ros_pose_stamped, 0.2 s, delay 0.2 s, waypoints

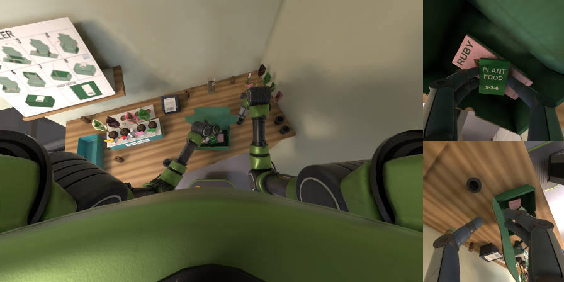R 526 -165 238, 3 17 -99, -97 25 1, 36, tips 0 -27 145, 12 26 146, -12 26 146. L 444 -8 55, 5 0 -100, 50 -86 2, 45, tips 0 31 145, 12 -32 147, -12 -31 147. Base. Head 0 69. Camera 89 -1 910, 36 0 -93, 0 -100 0
right_pose: {position: {x: 0.5265, y: -0.1651, z: 0.2382}, orientation: {x: -0.611, y: 0.787, z: 0.058, w: 0.064}}
right_gripper: {position: 0.0357}
right_thumb: {thumb_x: 0.0000, thumb_y: -0.0270, thumb_z: 0.1452}
right_index: {index_x: 0.0115, index_y: 0.0258, index_z: 0.1462}
right_middle: {middle_x: -0.0115, middle_y: 0.0258, middle_z: 0.1462}
left_pose: {position: {x: 0.4436, y: -0.0084, z: 0.0552}, orientation: {x: 0.965, y: 0.260, z: 0.026, w: 0.006}}
left_gripper: {position: 0.0451}
left_thumb: {thumb_x: 0.0000, thumb_y: 0.0307, thumb_z: 0.1451}
left_index: {index_x: 0.0115, index_y: -0.0315, index_z: 0.1466}
left_middle: {middle_x: -0.0115, middle_y: -0.0315, middle_z: 0.1466}
base: {forward: 0.0000, left: 0.0000, turn_left: 0.000}
head: {pan: -0.001, tilt: 1.200}

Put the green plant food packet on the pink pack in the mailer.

right_pose: {position: {x: 0.5269, y: -0.1653, z: 0.2383}, orientation: {x: -0.611, y: 0.787, z: 0.058, w: 0.064}}
right_gripper: {position: 0.0358}
right_thumb: {thumb_x: 0.0000, thumb_y: -0.0271, thumb_z: 0.1451}
right_index: {index_x: 0.0115, index_y: 0.0268, index_z: 0.1462}
right_middle: {middle_x: -0.0115, middle_y: 0.0268, middle_z: 0.1462}
left_pose: {position: {x: 0.4436, y: -0.0084, z: 0.0552}, orientation: {x: 0.967, y: 0.253, z: 0.023, w: 0.007}}
left_gripper: {position: 0.0464}
left_thumb: {thumb_x: 0.0000, thumb_y: 0.0319, thumb_z: 0.1451}
left_index: {index_x: 0.0115, index_y: -0.0335, index_z: 0.1465}
left_middle: {middle_x: -0.0115, middle_y: -0.0335, middle_z: 0.1466}
base: {forward: 0.0000, left: 0.0000, turn_left: -0.001}
